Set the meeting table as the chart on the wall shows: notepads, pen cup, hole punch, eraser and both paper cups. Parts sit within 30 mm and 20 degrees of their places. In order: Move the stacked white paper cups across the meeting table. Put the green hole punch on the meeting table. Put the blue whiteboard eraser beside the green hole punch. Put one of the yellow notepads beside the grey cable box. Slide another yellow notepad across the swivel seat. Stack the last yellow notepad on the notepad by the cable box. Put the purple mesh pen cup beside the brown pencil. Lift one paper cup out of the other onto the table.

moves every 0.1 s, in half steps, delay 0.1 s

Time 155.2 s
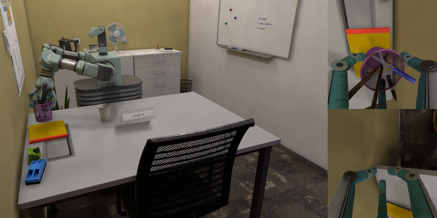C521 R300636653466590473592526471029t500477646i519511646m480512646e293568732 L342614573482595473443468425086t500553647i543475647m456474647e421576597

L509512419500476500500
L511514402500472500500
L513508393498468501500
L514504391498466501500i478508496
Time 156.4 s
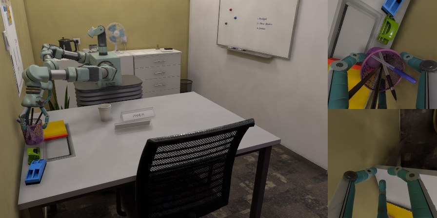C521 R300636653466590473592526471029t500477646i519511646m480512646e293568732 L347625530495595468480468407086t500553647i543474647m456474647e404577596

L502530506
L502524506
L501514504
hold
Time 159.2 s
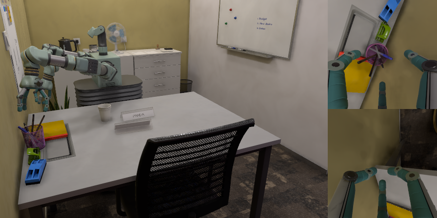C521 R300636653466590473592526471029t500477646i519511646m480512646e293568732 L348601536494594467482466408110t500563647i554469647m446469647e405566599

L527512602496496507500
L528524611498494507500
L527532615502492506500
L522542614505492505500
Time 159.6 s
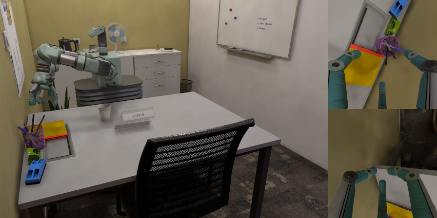C521 R300636653466590473592526471029t500477646i519511646m480512646e293568732 L353603552491593464486463408110t500563647i554469647m446469647e418570598

L519554609514492505500
L515564602521492503500
L510572592529490499500
L505576581532490496500
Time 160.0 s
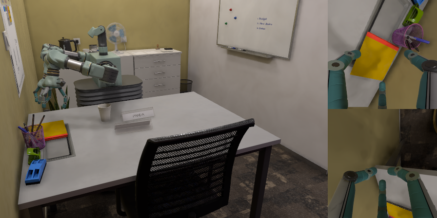C521 R300636653466590473592526471029t500477646i519511646m480512646e293568732 L356614571491595471492470405110t500563647i554469647m446469647e427578597

L501570566529492494500
L501556549523494494500
L500534531515496496500
hold
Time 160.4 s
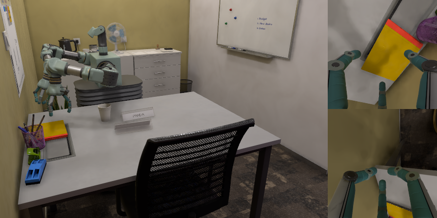C521 R300636653466590473592526471029t500477646i519511646m480512646e293568732 L356627583496599488496488401110t500563647i554469647m446469647e427583597

hold
hold
L502494501
R501488502e499496498 L502486501e498486501
R501472502e499480498 L501472502e498470501
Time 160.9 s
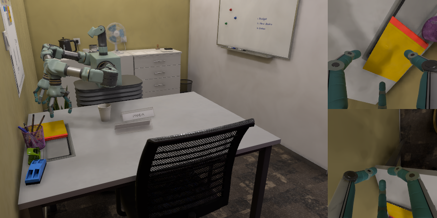C521 R300636653466590473592526471029t500477646i519511646m480512646e293568732 L356627584496599489496489401110t500563647i554469647m446469647e427583597

R501454502e499462498 L501454502e496454501
R501440504e501448498 L501440504e496446499
R501434504e502444499 L503432503e496442499
R501438504e501448498 L501438502e496444499
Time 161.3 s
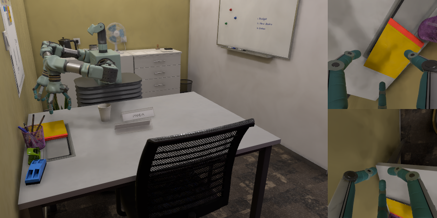C521 R300630653466590472592526471029t500477646i519511646m480512646e293562732 L356621584496599489496489401110t500563647i554469647m446469647e427576597

R501444502e501452498 L501442502e496446499
R501448502e501456498 L501448502e496448499
R501452502e501458498 L501450502e496452499
R501454504e499460496 L501454504e498456499
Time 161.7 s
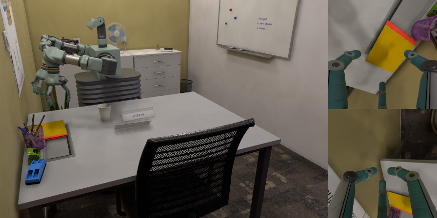C521 R300618653466590472592526471029t500477646i519511646m480512646e293549732 L356609584496599489496489401110t500563647i554469647m446469647e427564597

R501454504e499460496 L503454503e498454499
R501458504e498462494 L503458503e499454498
R501472502e498474494 L501470502e498464501
hold
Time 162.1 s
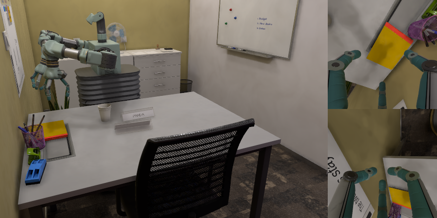C521 R300611653466590473592526471029t500477646i519511646m480512646e293543732 L356602584496599489496489401110t500563647i554469647m446469647e427558597

hold
hold
R503494503
hold
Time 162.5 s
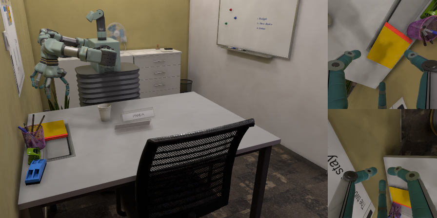C521 R300611653466590473592526471029t500477646i519511646m480512646e293542732 L356601584496599489496489401110t500563647i554469647m446469647e427556597

hold
B496500501
B486500505
R503496503 B470499510
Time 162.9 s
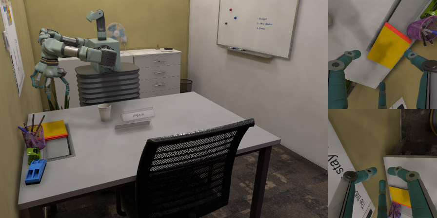C521 R300610653466590473592526471029t500477646i519511646m480512646e293541732 L356601584496599489496489401110t500563647i554469647m446469647e428556597

B455499515
L515490508 B444498519
B439498521
B439498521
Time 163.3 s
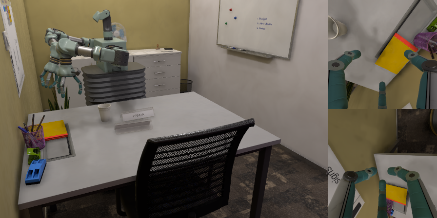C521 R322610657467590471593526476029t500477646i519511646m480512646e314541737 L381601591496599489501489401110t500563647i554469647m446469647e456556609

B445498518
B455498515
B470499511
B486500505
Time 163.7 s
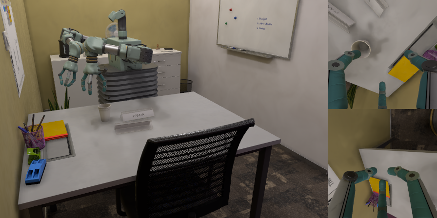C521 R345610664468590469594527480029t500477646i519511646m480512646e331542742 L407601600496599489506489401110t500563647i554469647m446469647e477556620

hold
hold
hold
hold
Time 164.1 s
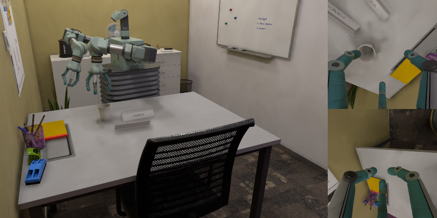C521 R346611663469590469595526481029t500477646i519511646m480512646e331542742 L408601600497599489506489401110t500563647i554469647m446469647e478556621

hold
hold
hold
hold
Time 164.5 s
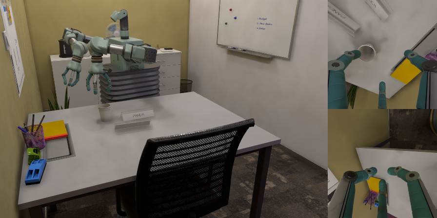C521 R347610664469590469594526481029t500477646i519511646m480512646e331541742 L409601601497599489506489401110t500563647i554469647m446469647e479556621

hold
hold
hold
L509512525504496499500t500495500i498502500m503502500
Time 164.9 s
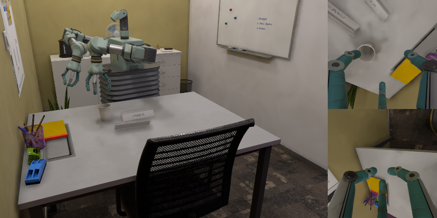C521 R346610664469590469595526481029t500477646i519511646m480512646e331541742 L409601601497599489506489401110t500563647i554469647m446469647e479556621

L516530545508494500500t500494500i496502500m504502500
L522550567514490496500i496502500m504502500
L525558572517490495500i496502500m504502500
L519568557515492496500i497502500m503502500
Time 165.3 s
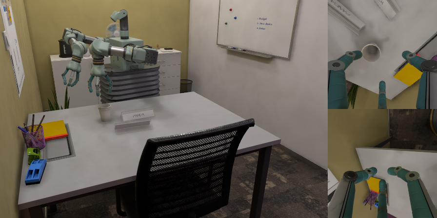C521 R347610664469590469595526481029t500477646i519511646m480512646e331541742 L411606607498600493509493401101t500558647i551470647m449470647e481559621

L512576536t500499500
L506574515t500501500i498501500m502501500
L502562506t500494500i491506500m510506500
L501548502500500500500t500498500i497502500m503502500
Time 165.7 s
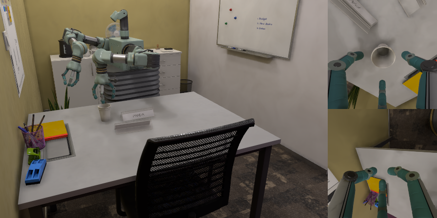C521 R347610664469590469595526481029t500477646i519511646m480512646e331541742 L413619614500600500513500401096t500557647i548472647m452472647e484564622

L501536502i502499500m498499500
L501522504
hold
hold
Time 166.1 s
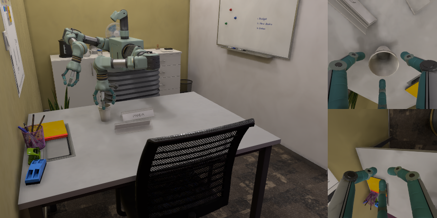C521 R347610664469590469595526481029t500477646i519511646m480512646e331541742 L413628614500600500513500401093t500555647i547473647m453473647e484565622

hold
Lt500496500i497502500m503502500
Lt500488500i490506500m510506500
Li490506500m510506500
Lt500489500i490506500m510506500
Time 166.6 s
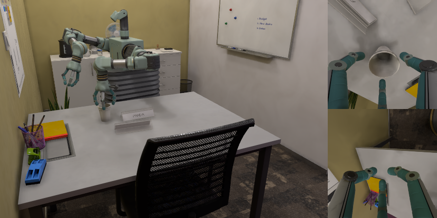C521 R347610664469590469595526481029t500477646i519511646m480512646e331541742 L413628615500600500513500401085t500550647i544475647m456475647e484565622

Lt500496500i497502500m503502500
Lt500496499i495503499m505503499
L502494501t500496499i495503499m506504499
L502480501t500494499i494503499m507505499
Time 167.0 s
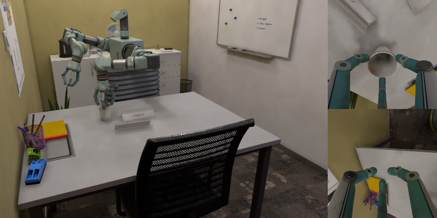C521 R347610664469590469595526481029t500477646i519511646m480512646e331541742 L413628615500600500513500401068t500542647i536480647m463478647e484565622

L501462502
L501440502
L501426504
L501414502
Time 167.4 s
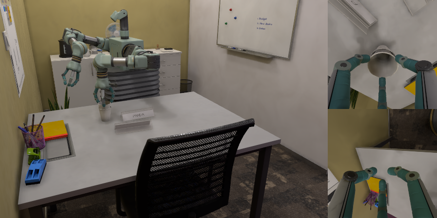C521 R347610664469590469595526481029t500477646i519511646m480512646e331541742 L414623614500600500513500401066t500541647i535480646m464479647e484565622

L501412502
L506408498
L517414493
L543438476
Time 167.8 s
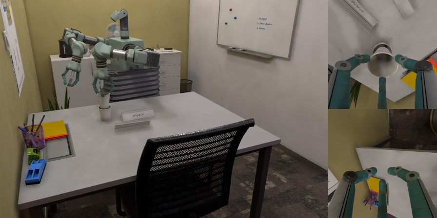C521 R347610664469590469595526481029t500477646i519511646m480512646e331541742 L414608614500600500513500401065t500541647i535480646m464479647e483561622

L570470460
L591502447
L598520443
L600530440
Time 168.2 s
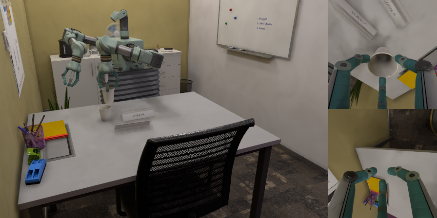C521 R347610664469590469595526481029t500477646i519511646m480512646e331541742 L424600608499600500513500401065t500541647i535480646m464480647e489565624

L600530440
L602528442499500498500
L603526443e550514530
L606524447e548498531
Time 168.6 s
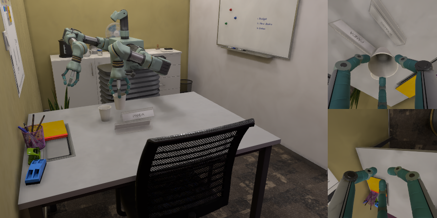C521 R347610664469590469595526481029t500477646i519511646m480512646e331541742 L442606597499600500513500401065t500540647i535480646m465480647e499574629

L608520448e546490531
L611514450498498499500e541484528
L609512452e536478526
L610510454e531470523
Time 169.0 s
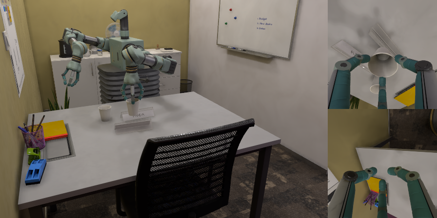C521 R347610664469590469595526481029t500477646i519511646m480512646e331541742 L461611587500600501513501401064t500540647i535480646m465480647e507574635

Re501502498 L612506455e524472520
L615502459
L614502461
L614500463i495503499m506502499
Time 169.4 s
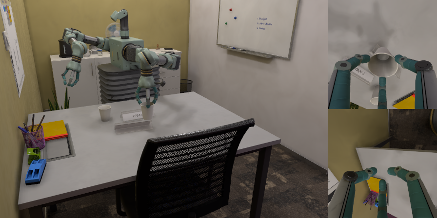C521 R347610664469590469595526481029t500477646i519511646m480512646e331541742 L484613577500600500514500401064t500540647i535480646m465480647e513568640

L614498463
L613496466
L607494467
L589494476
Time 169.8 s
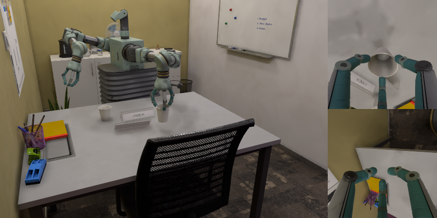C521 R347610664469590469595526481029t500477646i519511646m480512646e331541742 L502613571500600500514500401064t500540647i535480646m465480647e513566640

L568496482
L537496492
hold
hold
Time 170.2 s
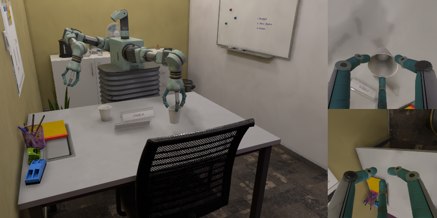C521 R347610664469590469595526481029t500477646i519511646m480512646e331541742 L515613567500600500514500401064t500540647i535480646m465480647e509564636

hold
L501496504500498500500
hold
hold
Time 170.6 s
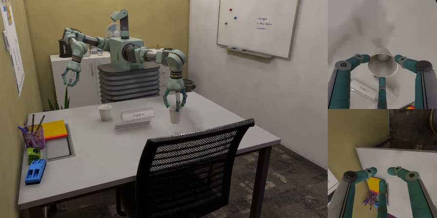C521 R347610664469590469595526481029t500477646i519511646m480512646e331541742 L516613567500600500514500401064t500540647i535480646m465480647e509564636

L497522503
L497546505
L497566505
L499566504
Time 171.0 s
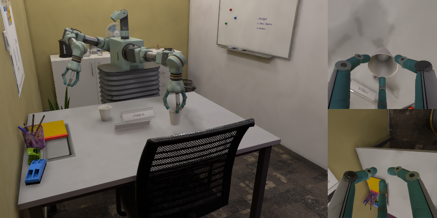C521 R347610664469590469595526481029t500477646i519511646m480512646e331541742 L515616567500600500514500401064t500540647i535480646m465480647e509565637

L499554502
L501540504
L501528504
L501524504
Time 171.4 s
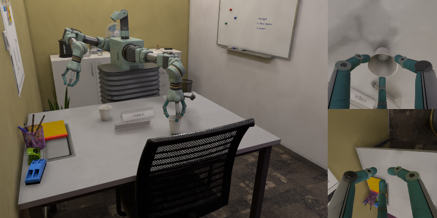C521 R347610664469590469595526481029t500477646i519511646m480512646e331541742 L515627566500600500515500401064t500540647i535480646m465480647e510569637

L501514504
hold
hold
Lt500498499i496502499m504502499
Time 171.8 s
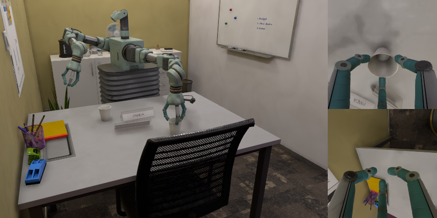C521 R347610664469590469595526481029t500477646i519511646m480512646e331541742 L515631567500600500515500401064t500540647i535480646m466480647e510570637

Lt500499500i499501500m501501500
Lt500501500i501500500m499500500
Lt500502500i502499500m498499500
Lt500503500i503498500m497498500
Lt500504500i504498500m496498500
Lt500511500i509494500m491495500
hold
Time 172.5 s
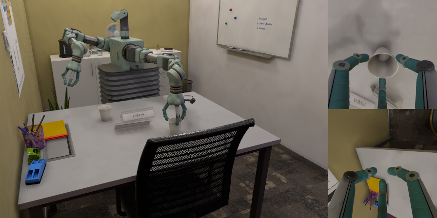C521 R347610664469590469595526481029t500477646i519511646m480512646e331541742 L515631567500600500515500401073t500545647i539478646m462478647e510570637

hold
hold
L499492502
L499474502
L499452504
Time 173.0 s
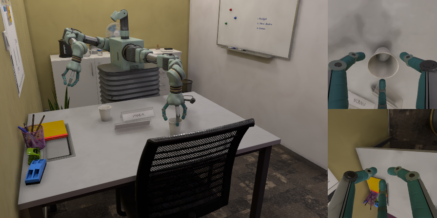C521 R347610664469590469595526481029t500477646i519511646m480512646e331541742 L515631567500600500515500401089t500553647i545474646m455474647e510570637

L500424506498500501500
L499410511496500501500e504474501
L490418525491500498500
L482438542486500495500
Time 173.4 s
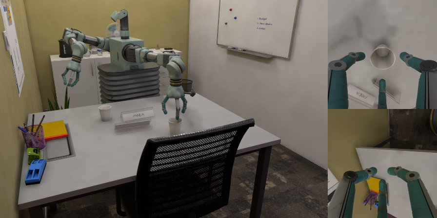C521 R347610664469590469595526481029t500477646i519511646m480512646e331541742 L515620567500600499514499401089t500553647i545474646m455474647e511566638

L477454554483500490500
L473458563478500489500
L468460575476500488500
L463462585472500487500e559522581
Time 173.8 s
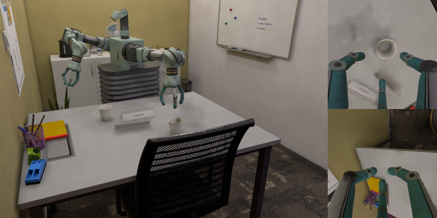C521 R347610664469590469595526481029t500477646i519511646m480512646e331541742 L512610575505599489514488402089t500553647i545474646m455474647e522565649

L460462591470500487500e551512582
L458464590470500487500e543502575
L465468578475502490500
L474476557481502493500
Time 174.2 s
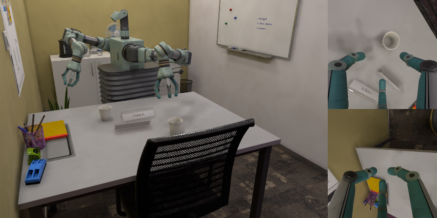C521 R347610664469590469595526481029t500477646i519511646m480512646e331542742 L504603591515594469513467406089t500553647i545474646m455474647e533567668

L486486533491502496500
hold
hold
hold
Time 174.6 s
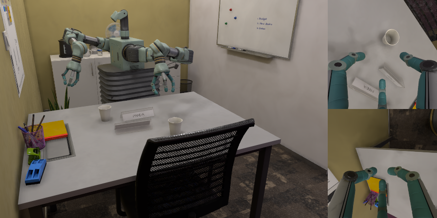C521 R347610664469590469595526481029t500477646i519511646m480512646e331542742 L502601596517591463511461409089t500553647i545474646m455474647e535567671

L501496502500500500500
hold
hold
hold
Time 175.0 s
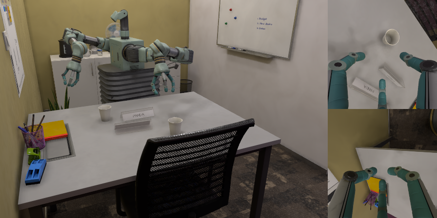C521 R347610664469590469595526481029t500477646i519511646m480512646e331542742 L502601596517591463511461409089t500553647i545474646m455474647e535567671

hold
hold
hold
hold
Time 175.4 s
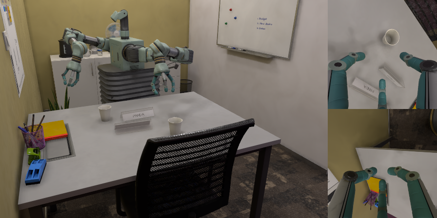C521 R347610664469590469595526481029t500477646i519511646m480512646e331542742 L502601596517591463511461409089t500553647i545474646m455474647e535567671

done
